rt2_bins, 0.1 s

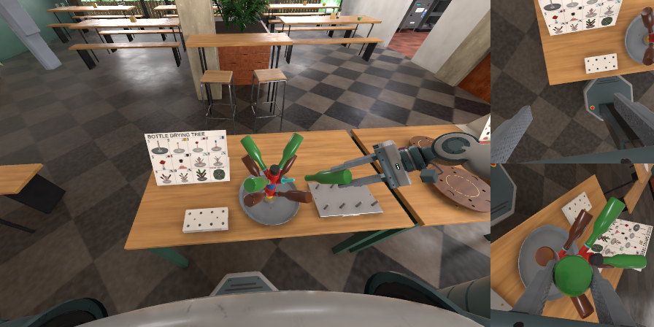R 429 -347 358, 21 71 -67, 61 44 66, 52. L 447 357 723, 0 0 -100, 0 -100 0, 128. Base. Camera 130 -6 818, 64 -4 -77, -7 -100 0

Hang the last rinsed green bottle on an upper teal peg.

0 126 133 129 128 125 132 180 128 128 128 128 128 128 0 128 128 128
